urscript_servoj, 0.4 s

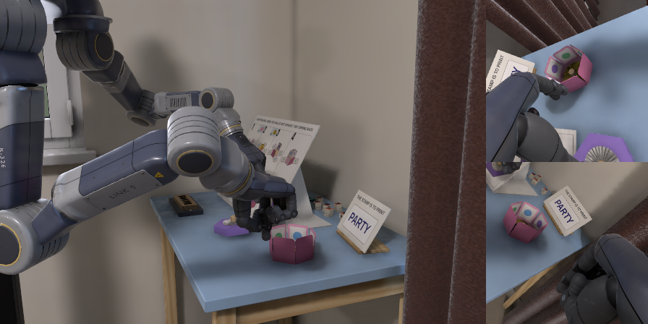R joints 29 7 -10 107 46 -86 -55, 453 -180 129, 18 18 -97, 69 68 26, 0, tips 21 44 80, 18 48 125, 6 43 74, -10 40 66, -22 39 60. L joints 65 58 -96 106 61 -60 -7, 438 154 115, -4 6 -100, -66 75 7, 96, tips 15 12 123, 23 -104 125, 7 -106 125, -10 -40 66, -21 -39 59. Torso joints 619. Base. Camera 372 -830 369, 7 98 -18, 100 -7 -2
servoj([0.5071, 0.1252, -0.1748, 1.8706, 0.8069, -1.5005, -0.9566]) # right
rq_move(255) # right
set_thumb([0.021, 0.044, 0.080]) # right
set_index([0.018, 0.048, 0.125]) # right
set_middle([0.006, 0.043, 0.074]) # right
set_ring([-0.010, 0.040, 0.066]) # right
set_little([-0.022, 0.039, 0.060]) # right
servoj([1.1307, 1.0156, -1.6819, 1.8549, 1.0667, -1.0544, -0.1290]) # left
rq_move(0) # left
set_thumb([0.015, 0.012, 0.123]) # left
set_index([0.023, -0.104, 0.125]) # left
set_middle([0.007, -0.106, 0.125]) # left
set_ring([-0.010, -0.040, 0.066]) # left
set_little([-0.021, -0.039, 0.059]) # left
set_torso([0.619])
set_base([0.000, 0.000, 0.0000])

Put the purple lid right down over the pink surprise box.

servoj([0.5068, 0.1266, -0.1751, 1.8718, 0.8064, -1.5020, -0.9546]) # right
set_index([0.018, 0.047, 0.125]) # right
set_middle([0.006, 0.044, 0.075]) # right
servoj([1.1896, 1.0567, -1.6816, 1.6751, 1.5155, -1.1009, -0.8927]) # left
set_thumb([0.015, 0.013, 0.123]) # left
set_index([0.023, -0.105, 0.125]) # left
set_little([-0.021, -0.039, 0.060]) # left
set_base([0.000, 0.000, -0.0001])
